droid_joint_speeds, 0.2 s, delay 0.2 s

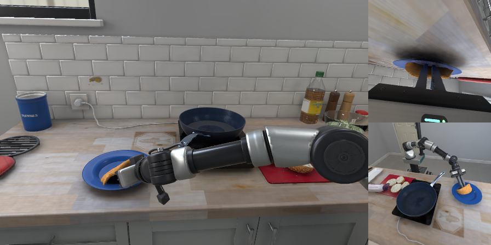R joints -58 67 19 47 -83 35 81, 492 750 26, 69 48 -54, -57 82 -1, 13. Torso joints 144. Camera -166 616 487, 92 -8 -39, -8 -100 2

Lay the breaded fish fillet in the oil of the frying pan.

[-0.03, 0.16, 0.01, -0.20, 0.04, 0.00, -0.09, 0.90, 0.000]
